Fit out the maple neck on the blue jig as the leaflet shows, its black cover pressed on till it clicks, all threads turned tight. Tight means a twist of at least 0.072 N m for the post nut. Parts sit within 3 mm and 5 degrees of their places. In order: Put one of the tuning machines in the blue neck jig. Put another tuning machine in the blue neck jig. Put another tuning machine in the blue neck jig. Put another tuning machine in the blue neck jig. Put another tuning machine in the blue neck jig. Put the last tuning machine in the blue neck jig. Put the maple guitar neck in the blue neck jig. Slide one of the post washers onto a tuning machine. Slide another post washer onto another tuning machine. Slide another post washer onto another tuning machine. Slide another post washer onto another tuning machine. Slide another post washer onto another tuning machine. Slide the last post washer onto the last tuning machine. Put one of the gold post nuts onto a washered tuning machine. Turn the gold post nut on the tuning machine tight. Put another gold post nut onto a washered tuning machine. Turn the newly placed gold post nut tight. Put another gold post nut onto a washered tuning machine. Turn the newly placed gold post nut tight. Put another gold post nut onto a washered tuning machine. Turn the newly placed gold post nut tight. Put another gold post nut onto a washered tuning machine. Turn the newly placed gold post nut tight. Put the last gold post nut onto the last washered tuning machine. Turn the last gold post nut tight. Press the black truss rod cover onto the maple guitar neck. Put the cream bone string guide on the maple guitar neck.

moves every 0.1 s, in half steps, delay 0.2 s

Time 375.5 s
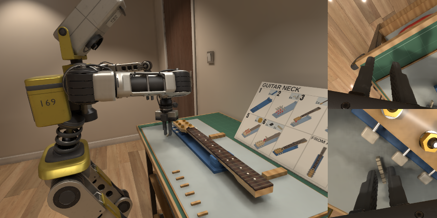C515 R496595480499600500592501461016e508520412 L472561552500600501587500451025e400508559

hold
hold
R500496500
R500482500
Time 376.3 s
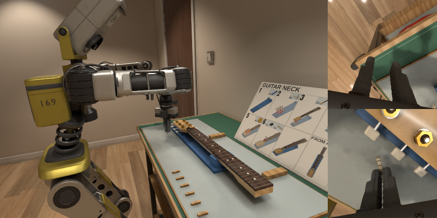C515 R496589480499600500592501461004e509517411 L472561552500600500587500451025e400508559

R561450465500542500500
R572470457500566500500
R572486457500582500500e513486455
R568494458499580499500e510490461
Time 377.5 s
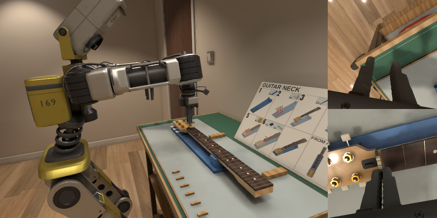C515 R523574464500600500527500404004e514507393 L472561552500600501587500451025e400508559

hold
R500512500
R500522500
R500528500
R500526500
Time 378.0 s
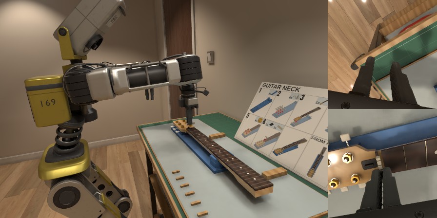C515 R523576464500600500527500404004e514508393 L472561552500600501587500451025e400508559

R500520500
R500512500
R501512499
hold
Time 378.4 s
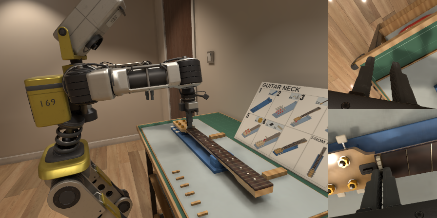C515 R523580464500600500527500404004e514510394 L471561552500600501587500451025e400508559

hold
R501496499
R501482499
R501470501
R499470501
R499482499
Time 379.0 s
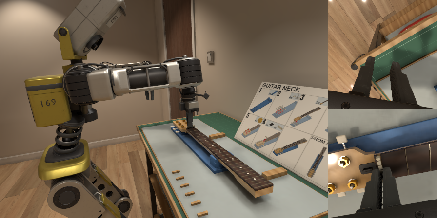C515 R523578463500600500527500404004e514509393 L472561552500600500587500451025e400509559

R500494500
hold
hold
R500512500500500503500
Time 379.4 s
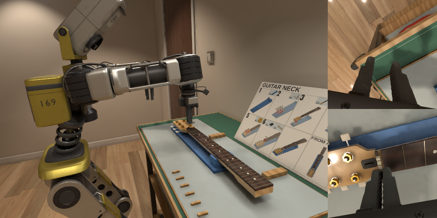C515 R523574463500600500527500404004e514507393 L472561552500600501587500451025e400508559

R500524500
R501528501
R501526501
R500520500
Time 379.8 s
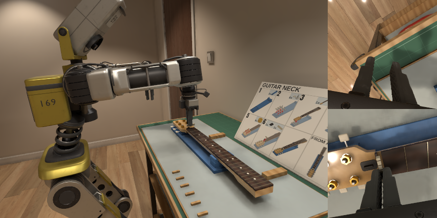C515 R523577464499600500527500404004e514509393 L472561552500600501587500451025e400508559

R499512499
R499512499
hold
hold
R499498499
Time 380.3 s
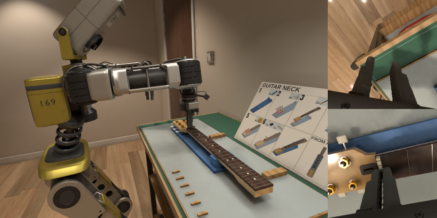C515 R523580464499600500527500404004e514511394 L471561552500600501587500451025e400508559

R499482499
R500470500499502499500
R500470500
R501482501
hold
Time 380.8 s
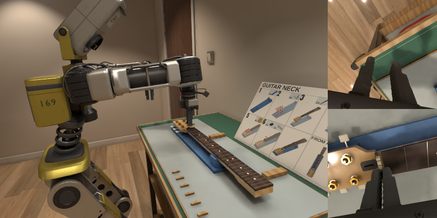C515 R523576464500600499527500404004e514509394 L472561552500600501587500451025e400508559

hold
hold
R500512500501498499500
R499524499
R500528497
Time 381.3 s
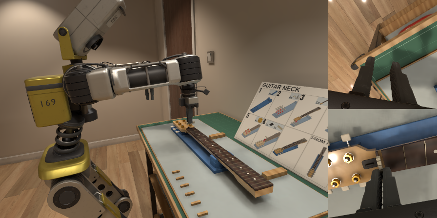C515 R523574464500600499527499404004e514508394 L472561552500600501587500451025e400508559

R501526499
R500520500
R500512500
R500506500
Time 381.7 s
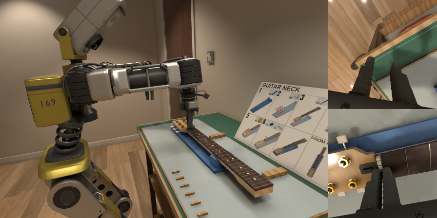C515 R523580463500600500527500404004e514511394 L472561552500600501587500451025e400508559

hold
hold
R500502500500500500536
hold
hold
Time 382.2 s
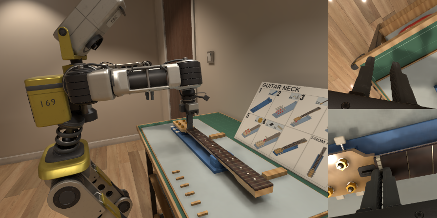C515 R523581463500600500527500404004e514511394 L472561552500600501587500451025e400508559

hold
R499490501
R499474501
R501454501
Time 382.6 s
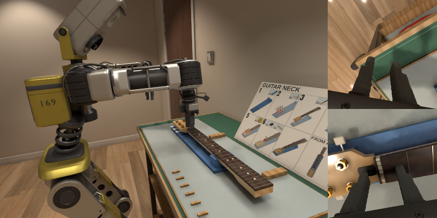C515 R523581463500600500527500404040e514511394 L472561552500600501587500451025e400508559

R504438499
R507424502
R511414503
R514414506
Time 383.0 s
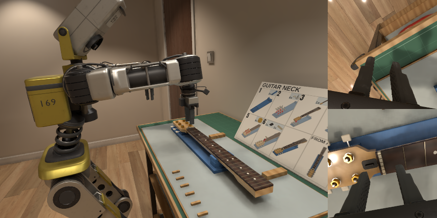C515 R524572464500600500527500404040e514507393 L472561552500600500587500451025e400508559

R515422505
R514436503
R511452503
R506470503
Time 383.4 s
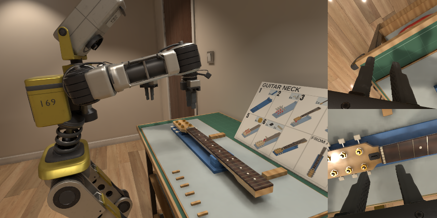C515 R527553464500600500527500404040e512499394 L472561552500600501587500451025e400508559

R501488501
hold
hold
hold
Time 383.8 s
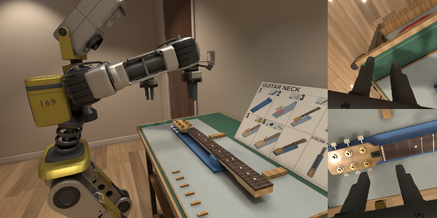C515 R528546465500600500527500404040e511496395 L472561552500600501587500451025e400508559

hold
hold
hold
hold
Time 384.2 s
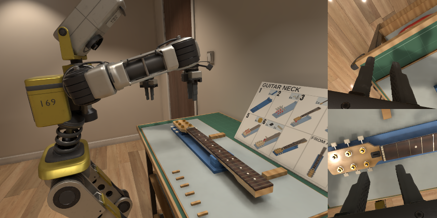C515 R528546465500600500527500404040e511496395 L472561552500600501587500451025e400508559

hold
hold
hold
hold
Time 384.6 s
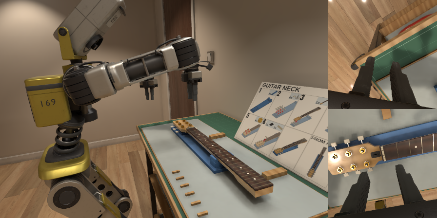C515 R528546465500600500527500404040e511496395 L472561552500600501587500451025e400508559

done
